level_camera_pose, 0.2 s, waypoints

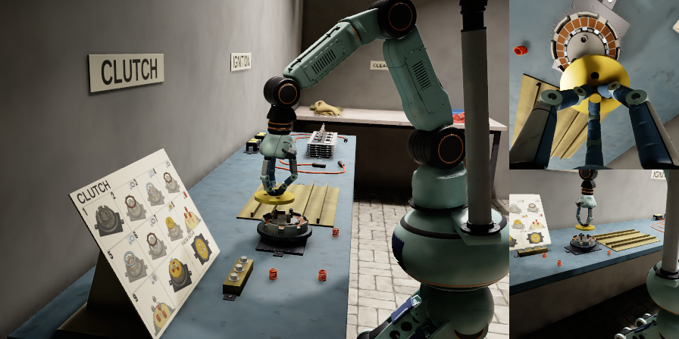R 65 354 1240, -2 100 1, -97 -2 24, 10, tips 0 -11 146, 12 7 146, -12 7 146. Base. Camera 476, 1 24 97, 100 -3 0
R516588560498600501403498524010t500500500i500500500m500500500 B500500500

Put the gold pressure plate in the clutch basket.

R521589552498600501403498523021t500523485i468484475m531482474
